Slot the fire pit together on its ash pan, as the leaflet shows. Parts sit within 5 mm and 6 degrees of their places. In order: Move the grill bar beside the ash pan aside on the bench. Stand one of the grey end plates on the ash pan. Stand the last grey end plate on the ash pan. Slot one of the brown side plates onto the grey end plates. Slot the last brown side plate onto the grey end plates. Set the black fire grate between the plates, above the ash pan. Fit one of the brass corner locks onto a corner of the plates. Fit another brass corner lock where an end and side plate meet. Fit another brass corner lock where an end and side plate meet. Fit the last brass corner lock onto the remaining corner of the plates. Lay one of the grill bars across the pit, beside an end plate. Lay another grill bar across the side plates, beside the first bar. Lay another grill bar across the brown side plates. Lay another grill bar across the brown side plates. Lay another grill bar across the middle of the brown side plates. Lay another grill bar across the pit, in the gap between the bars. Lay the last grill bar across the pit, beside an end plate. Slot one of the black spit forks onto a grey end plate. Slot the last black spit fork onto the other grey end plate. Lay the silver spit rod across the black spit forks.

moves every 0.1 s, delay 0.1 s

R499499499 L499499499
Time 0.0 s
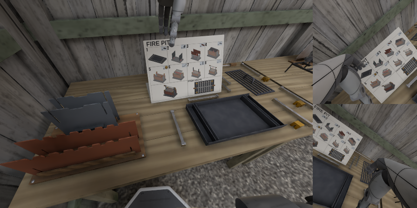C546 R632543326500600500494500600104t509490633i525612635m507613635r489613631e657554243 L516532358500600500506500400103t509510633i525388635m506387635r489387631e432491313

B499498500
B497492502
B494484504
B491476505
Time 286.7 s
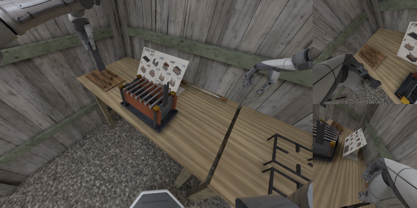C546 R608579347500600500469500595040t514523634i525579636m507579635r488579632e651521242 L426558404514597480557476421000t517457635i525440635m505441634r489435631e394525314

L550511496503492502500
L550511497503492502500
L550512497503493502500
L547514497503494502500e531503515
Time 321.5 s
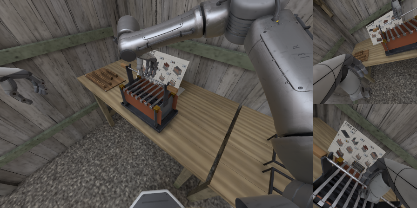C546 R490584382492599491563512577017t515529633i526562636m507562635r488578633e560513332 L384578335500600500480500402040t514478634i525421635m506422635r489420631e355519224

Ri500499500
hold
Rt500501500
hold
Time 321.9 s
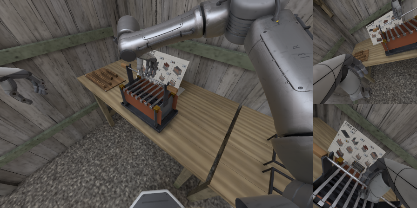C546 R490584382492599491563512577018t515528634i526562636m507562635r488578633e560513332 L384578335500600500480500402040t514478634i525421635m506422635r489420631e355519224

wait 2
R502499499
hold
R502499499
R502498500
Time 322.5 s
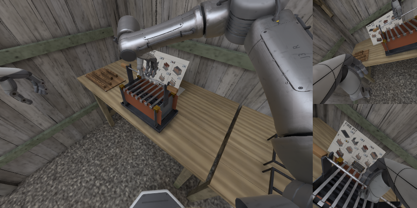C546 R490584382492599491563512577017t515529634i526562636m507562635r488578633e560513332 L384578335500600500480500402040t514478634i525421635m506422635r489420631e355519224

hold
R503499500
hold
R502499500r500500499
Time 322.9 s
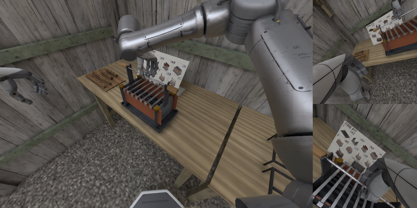C546 R491584382492599491563512577016t515529634i526561636m507561635r488578633e561513332 L384578335500600500480500402040t514478634i525421635m506422635r489420631e355519224

Rr500501499e496499499
Rt500499500
hold
hold
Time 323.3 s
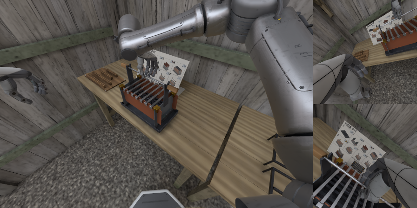C546 R491584383492599492563512577017t515528634i526561636m507561635r488579632e560512332 L384578335500600500480500402040t514478634i525421635m506422635r489420631e355519224

hold
hold
R502499499497500502500t501506500i499506500m500506500r500489499
R502499499494500505500
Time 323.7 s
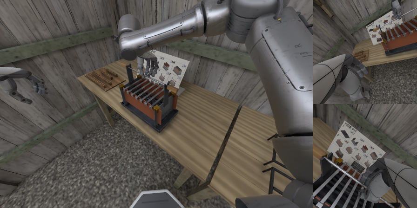C546 R491584382492599491563512577017t515528634i526561636m507562635r488579632e560512332 L384578335500600500480500402040t514478634i525421635m506422635r489420631e355519224

R502499500492500507500
R503499500491500508500r500497500
R502499499492500507500
R502499499494500506500
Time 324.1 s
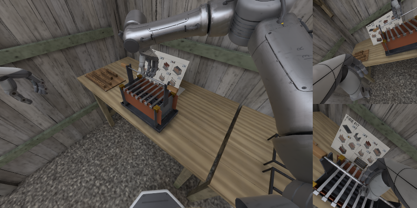C546 R491584382482596479561528574017t516534634i525567636m507567635r488568631e564515333 L384578335500600500480500402040t514478634i525421635m506422635r489420631e355519224

R501499499
R501499499499500501500
hold
hold
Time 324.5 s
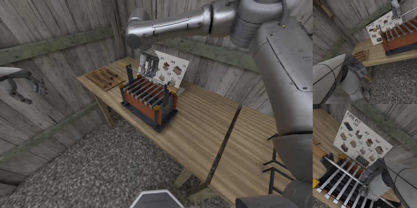C546 R490583382478594475559533573017t516534634i525567636m507567635r488568631e566516333 L384578335500600500480500402040t514478634i525421635m506422635r489420631e355519224

Rt500501500i500497500m500499500r500498500
Rt501504500i500494500m500495500r500495500
hold
Rt501504500i500496499m500495500r500495500
Rt501503500
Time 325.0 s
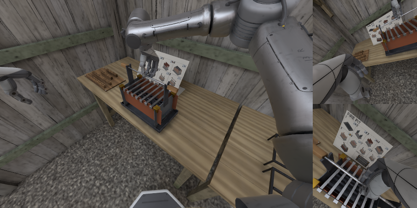C546 R490583382478594475559533573010t516537634i525563636m507563635r489563631e566516333 L384578335500600500480500402040t514478634i525421635m506422635r489420631e355519224

Rt500501500i500499500m499500500
Rt500503499i499496499m499499499r500496500
Rt501510497i499493498m500497499r500496500
Rt501515494i498490496m500496498
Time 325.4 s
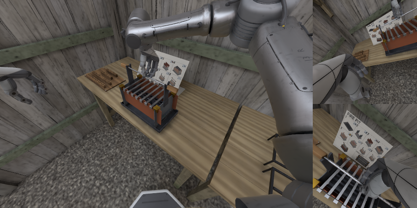C546 R490584382478594475560533573005t517539634i525561635m506562635r488559632e566516333 L384578335500600500480500402040t514478634i525421635m506422635r489420631e355519224

Rt501514495r500497499
Rt501513496i499490497m500496499r500496498
Rt501513496i499491497m500496499
Rt501513496
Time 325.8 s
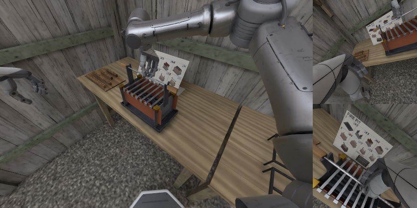C546 R490584382478594475559533573003t517541634i525560635m507560635r488558631e566516333 L384578335500600500480500402040t514478634i525421635m506422635r489420631e355519224

Rt501511496i498492497m500497499r500498499
Rt500509497i499493498m500498499
Rt500508497i499494498
Rt500507498i499495498
Rm500499499r500506500
hold
Rr501506499
Rt501506498m499498499r500506499
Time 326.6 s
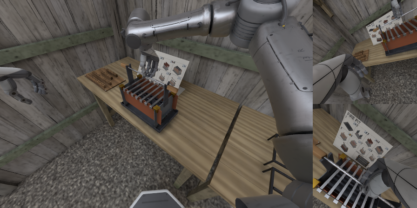C546 R490583382478594475559533573004t517540634i525560636m507561635r488562631e566516333 L384578335500600500480500402040t514478634i525421635m506422635r489420631e355519224

Rr500507500
Rr499509501
Rr499510501
hold
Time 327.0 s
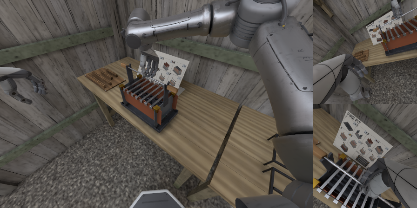C546 R490583382478594475560533573004t517540634i525560636m506561635r488571631e566516333 L384578335500600500480500402040t514478634i525421635m506422635r489420631e355519224

hold
hold
R501498498502500498500
R501497498505500496500
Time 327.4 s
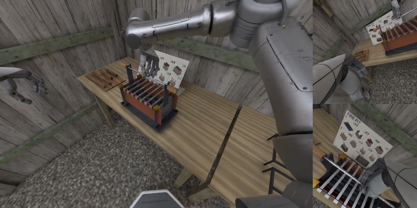C546 R490584382478594475560533573004t517540634i525560636m506561635r488578631e566516333 L384578335500600500480500402040t514478634i525421635m506422635r489420631e355519224

R500496497508500494500
R500496497510500492500
R499497497510500491500
R499499497510500491500
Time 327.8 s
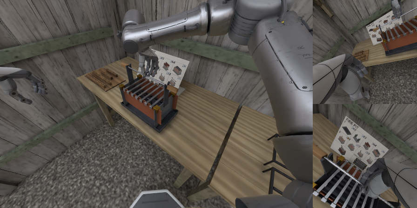C546 R490583382486598485562520576004t517540634i525560636m506561635r488578631e563513332 L384578335500600500480500402040t514478634i525421635m506422635r489420631e355519224

R499500497510500492500
R500500497509500493500
R501501497505500496500
R501501498
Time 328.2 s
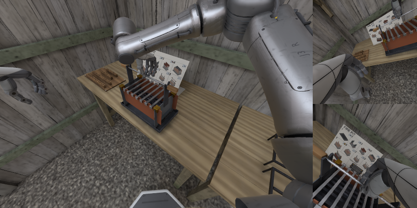C546 R490583382499600499563502577004t517540634i525560635m506561635r488578631e557511331 L384578335500600500480500402040t514478634i525421635m506422635r489420631e355519224

R501501498e495499500
R500501497500500500500
hold
hold
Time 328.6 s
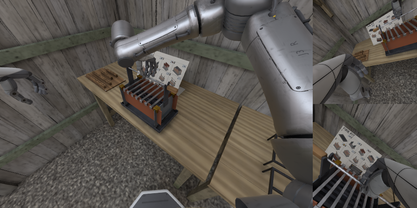C546 R490584382500600501563499577004t517540633i525560635m506561635r488578631e556511331 L384578335500600500480500402040t514478634i525421635m506422635r489420631e355519224

hold
R501500498
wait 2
Rt499492500i500499500m500499500
Rt498487499i500499500m500499500
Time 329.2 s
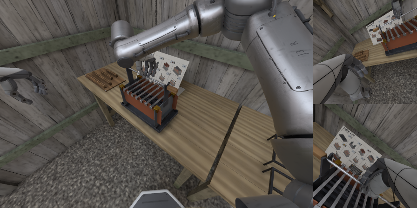C546 R490584382500600501563499577004t517540633i525560635m506561635r488578631e556510331 L384578335500600500480500402040t514478634i525421635m506422635r489420631e355519224

Rt498487499i500500499m500501500
Rt499492500i500500499m500501500
Rt500500501i499500500m500500499
Rt500503501i500499501m500499500
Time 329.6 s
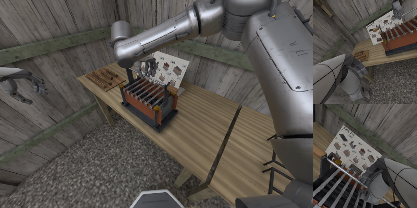C546 R490584381500600501563500577018t515527633i525561635m506562635r488578631e556511331 L384578335500600500480500402040t514478634i525421635m506422635r489420631e355519224

Rt501504500i500499500
hold
hold
hold
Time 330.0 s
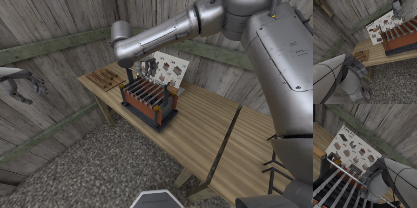C546 R490584381500600501563500577014t515531633i525562636m506562635r488578631e556511331 L384578335500600500480500402040t514478634i525421635m506422635r489420631e355519224

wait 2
R502498499
R502498500
hold
R502499500
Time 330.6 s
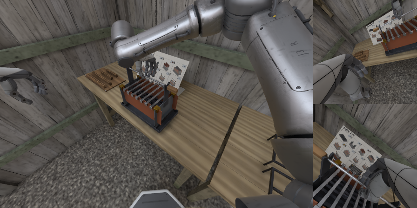C546 R490584382500600501563500577014t515531633i525562636m506561635r488578631e556511331 L384578335500600500480500402040t514478634i525421635m506422635r489420631e355519224

hold
hold
R502499500i500499500
R503499500
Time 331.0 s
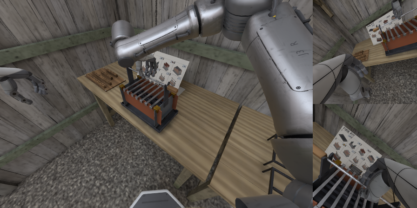C546 R490584382500600501563500577014t515531633i525561636m506561635r488578631e556511331 L384578335500600500480500402040t514478634i525421635m506422635r489420631e355519224

hold
Rt500498501r501501500
hold
R501499499t500498501r501501500
R501497499t501504500i500508500m501507500r500490500
R501488499t500501500i500511500m501511500r500493500
